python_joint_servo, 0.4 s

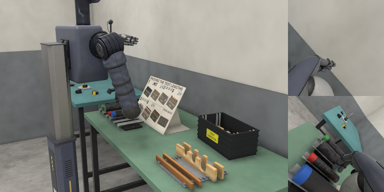R joints 16 5 -61 104 22 -58 -22, 350 164 109, 23 14 -96, 13 98 18, 56, tips 15 11 124, 24 82 125, 6 82 125, -10 40 66, -22 39 60. L joints 20 35 13 132 38 -71 92, 548 286 510, 68 -69 -24, -72 -70 -1, 96, tips 15 12 123, 21 -106 124, 4 -106 125, -13 -107 122, -28 -104 102. Torso joints 879. Base. Camera -541 -1343 637, 56 79 -26, 81 -58 -1
right.servo_j([0.277, 0.095, -1.060, 1.808, 0.376, -1.009, -0.378])
right.gripper.move(0.056)
right.move_thumb(0.015, 0.011, 0.124)
right.move_index(0.024, 0.082, 0.125)
right.move_middle(0.006, 0.082, 0.125)
right.move_ring(-0.010, 0.040, 0.066)
right.move_little(-0.022, 0.039, 0.060)
left.servo_j([0.349, 0.604, 0.223, 2.305, 0.656, -1.246, 1.607])
left.gripper.move(0.096)
left.move_thumb(0.015, 0.012, 0.123)
left.move_index(0.021, -0.106, 0.124)
left.move_middle(0.004, -0.106, 0.125)
left.move_ring(-0.013, -0.107, 0.122)
left.move_little(-0.028, -0.104, 0.102)
torso.move(0.879)
base.move(0.000, 0.000, 0.000)

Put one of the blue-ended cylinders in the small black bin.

right.servo_j([0.267, 0.103, -1.067, 1.754, 0.381, -0.947, -0.399])
right.move_thumb(0.015, 0.012, 0.124)
right.move_little(-0.021, 0.039, 0.060)
